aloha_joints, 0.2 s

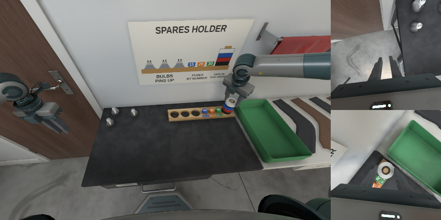R joints 103 56 -118 109 -106 78 -65, 600 -413 907, 16 -26 -95, -86 -51 0, 58. L joints 85 78 -91 120 86 -84 40, 467 445 913, 1 -1 -100, -4 -100 1, 26. Torso joints 702. Base. Head -4 50. Camera 132 -5 1423, 64 -4 -77, -7 -100 0
[1.476, 1.358, -1.589, 2.101, 1.496, -1.467, 0.706, 0.20, 1.794, 0.970, -2.055, 1.910, -1.846, 1.370, -1.126, 0.45, 0.702, 0.000, 0.000, 0.000, -0.069, 0.871]

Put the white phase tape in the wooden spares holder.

[1.476, 1.358, -1.589, 2.101, 1.496, -1.467, 0.706, 0.20, 1.783, 0.966, -2.056, 1.904, -1.854, 1.361, -1.123, 0.42, 0.702, 0.000, 0.000, 0.000, -0.068, 0.871]
